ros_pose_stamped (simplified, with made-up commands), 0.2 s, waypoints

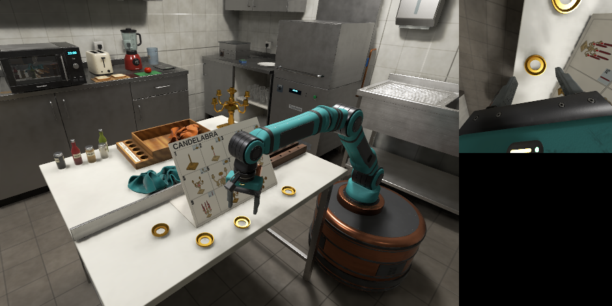R 310 934 77, 0 0 -100, 96 28 0, 78. Base. Camera -71 1541 663, 52 -71 -47, -80 -60 2
pose: {position: {x: 0.3098, y: 0.9336, z: 0.0768}, orientation: {x: 0.600, y: 0.800, z: -0.001, w: 0.001}}
gripper: {position: 0.0776}
base: {forward: 0.0000, left: 0.0000, turn_left: 0.000}

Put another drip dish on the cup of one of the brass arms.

pose: {position: {x: 0.3088, y: 0.9338, z: 0.0548}, orientation: {x: 0.600, y: 0.800, z: 0.000, w: 0.000}}
base: {forward: 0.0002, left: -0.0001, turn_left: 0.000}
